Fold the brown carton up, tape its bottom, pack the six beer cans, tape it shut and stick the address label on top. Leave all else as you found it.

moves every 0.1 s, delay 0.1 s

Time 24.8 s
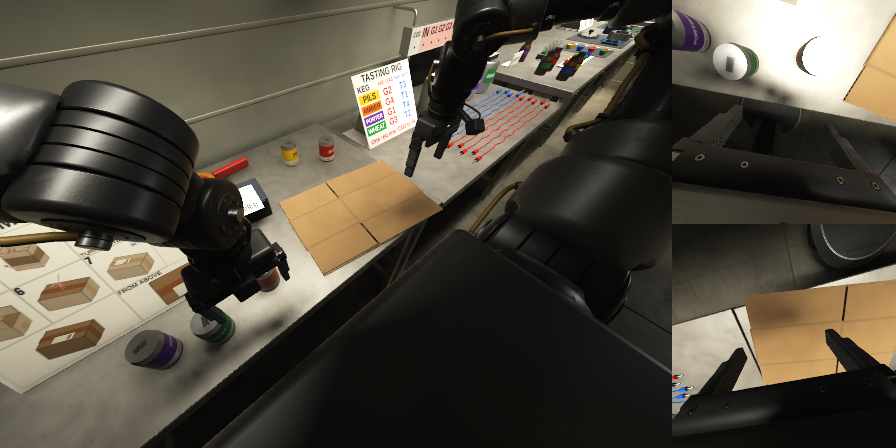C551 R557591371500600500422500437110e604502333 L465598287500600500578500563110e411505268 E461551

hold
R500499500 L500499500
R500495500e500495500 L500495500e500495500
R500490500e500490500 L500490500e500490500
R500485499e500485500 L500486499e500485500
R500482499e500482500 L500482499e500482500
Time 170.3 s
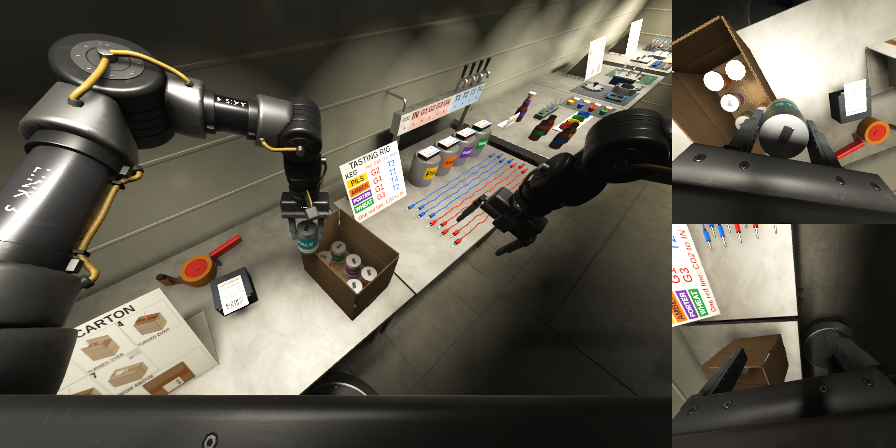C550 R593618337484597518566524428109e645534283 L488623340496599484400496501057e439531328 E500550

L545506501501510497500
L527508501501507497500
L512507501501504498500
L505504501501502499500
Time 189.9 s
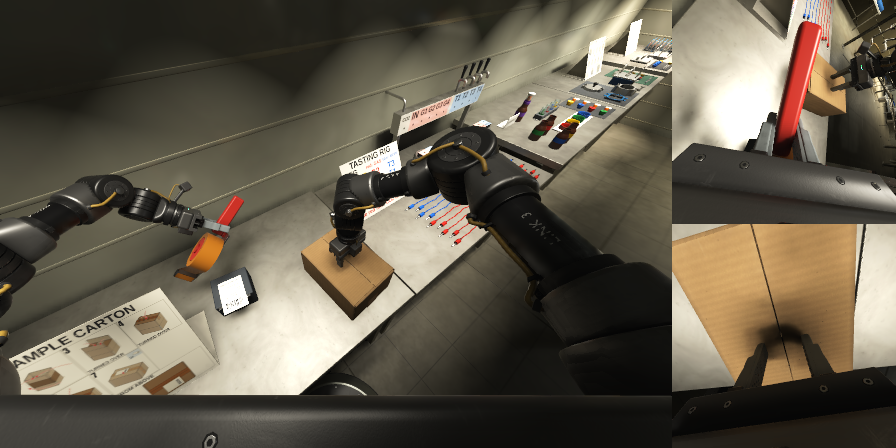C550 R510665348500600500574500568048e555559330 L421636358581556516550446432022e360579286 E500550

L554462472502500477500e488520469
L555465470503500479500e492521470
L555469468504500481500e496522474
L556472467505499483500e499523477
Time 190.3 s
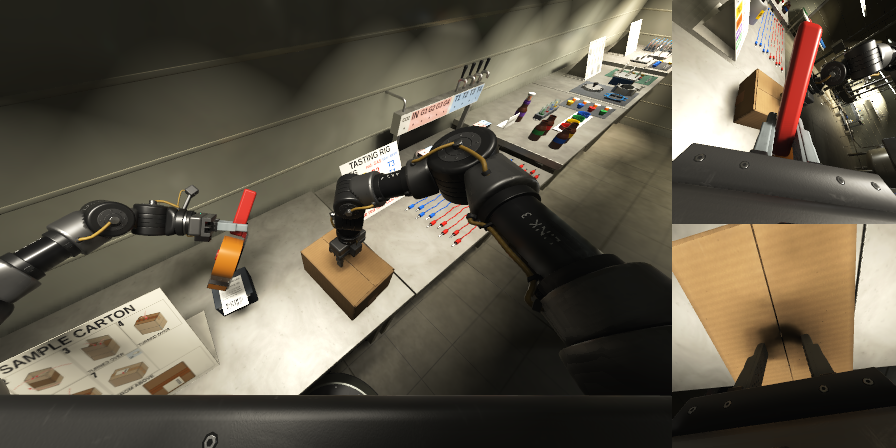C550 R510665348500600500574500568048e555559330 L441622348593532518535438430022e356586276 E500550

L555476468506498485500e503524482
L556478467506497486500e508527486
L557481467507496487500e513531489
L557484467508495489500e519535492
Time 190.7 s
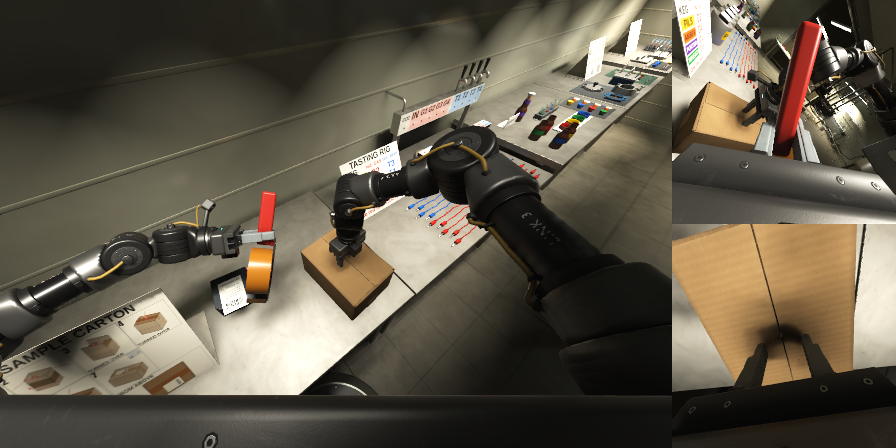C550 R510665348500600500574500568048e555559330 L465612334597510524525439425022e357595268 E500550

L557488467508495491500e525540494
L558491467509493492500e533546493
L558494469510492494500e542552490
L558497470511490496500e553556484
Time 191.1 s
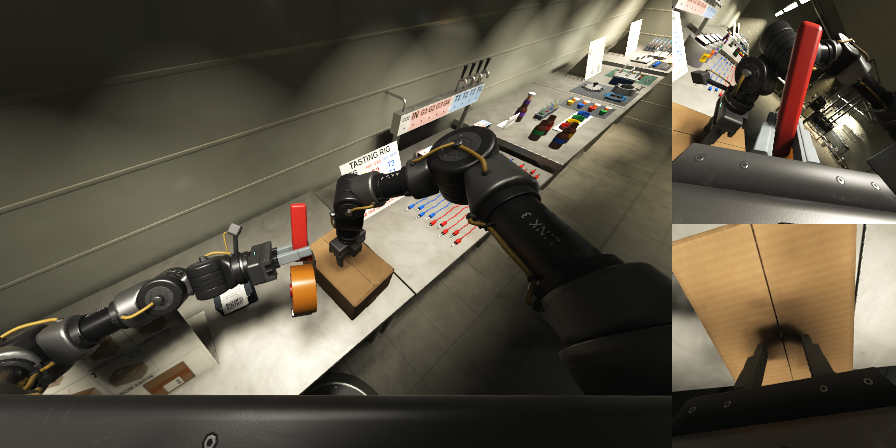C550 R510665348500600500574500568048e555559330 L489608320594494533526448418022e367612265 E500550

L559501472512489499500
L561505474512487500500
L561510478513485502500
L561514482514484504500
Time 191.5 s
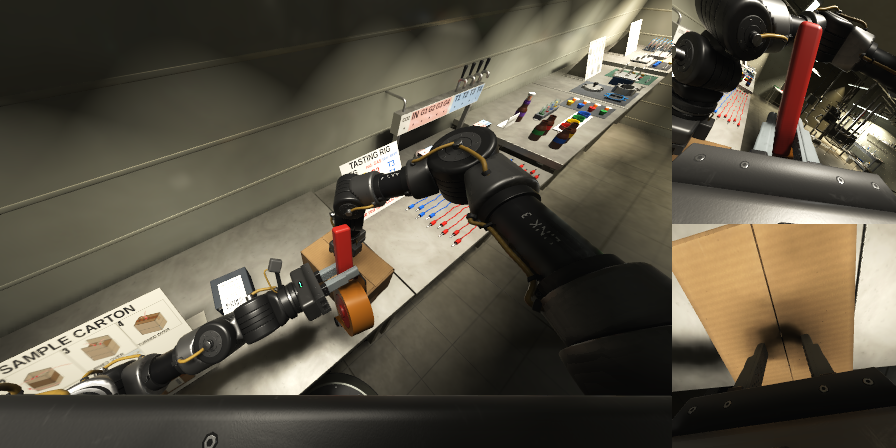C550 R510665348500600500574500568048e555559329 L514609309587485547540465415022e394636255 E500550

L560519489515482505500
L558525498514481506500
L552531511510486506500
L543533522505492504500
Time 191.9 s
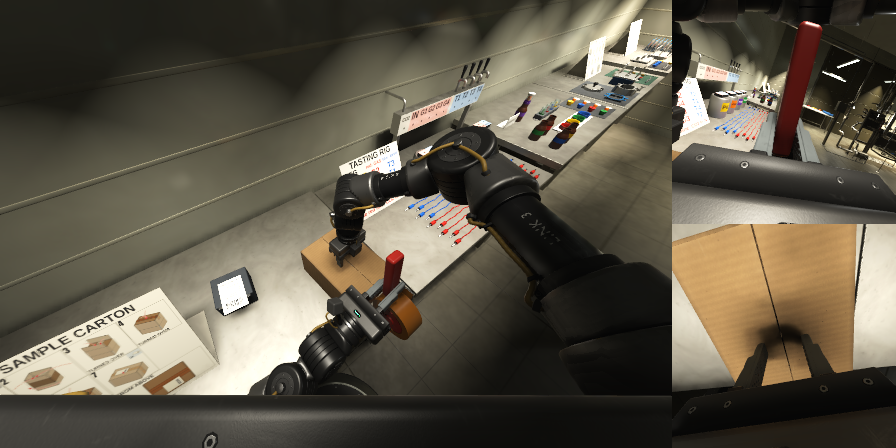C550 R509665348500600500574500567048e555559330 L540620308573479565565489425022e436648233 E500550

L523525525
L506514521
L498506514
L499503508
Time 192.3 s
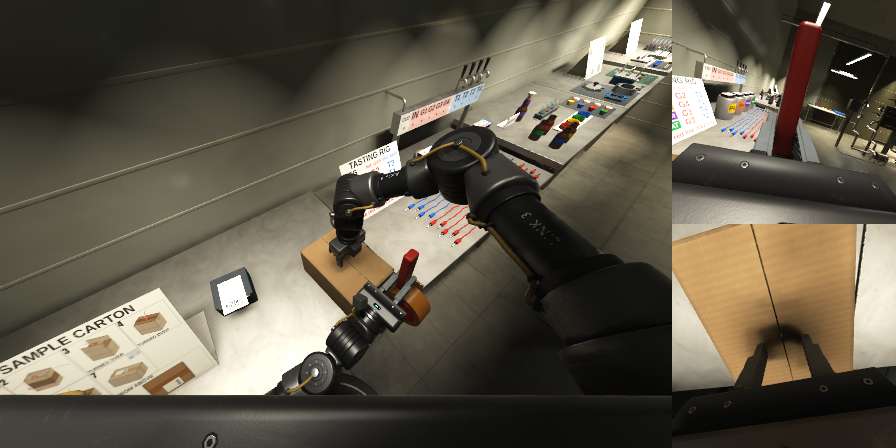C550 R509665348500600500574500568048e555559329 L546627316571479567567492426022e442648237 E500550

hold
hold
hold
hold
R500506500 L494501505
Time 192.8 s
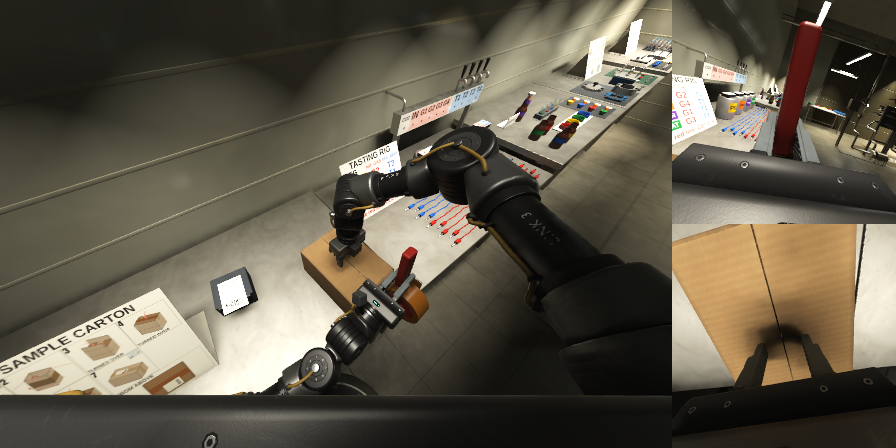C550 R509665348500600500574500568048e555559330 L546628317571479567567491426022e442648239 E500550

R500507499 L489503509500500499500
L489503511e489500510
L491502511
L492501510
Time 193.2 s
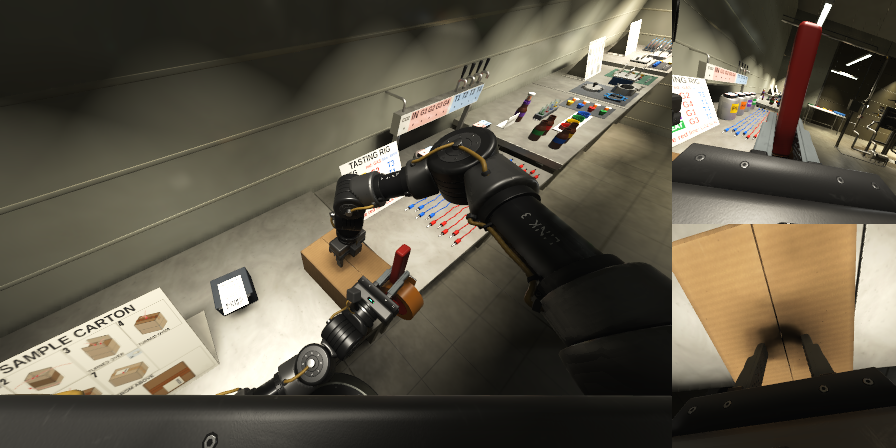C550 R510665348500600500574500568048e555559330 L543629320571479567567491426022e439648241 E500550

L493500508
L494500507
L494499507
L495498506
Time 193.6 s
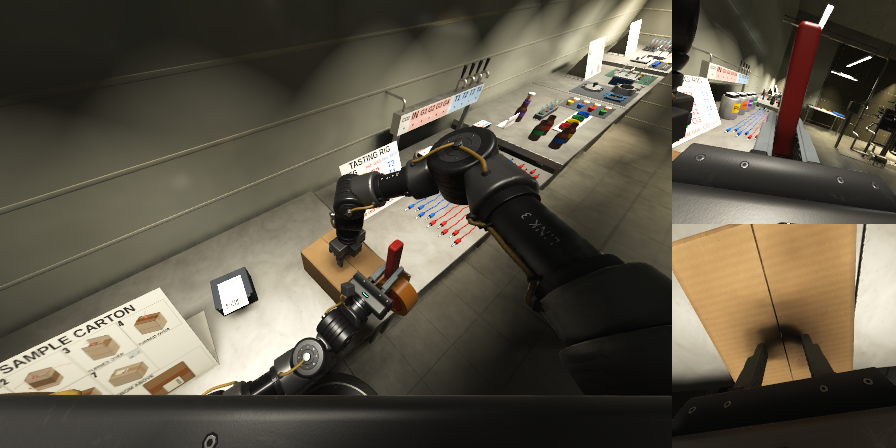C550 R509665348500600500574500568048e555559330 L540629323571479567566489426022e437648244 E500550

L497497504
L497495504
L496492504
L496489505
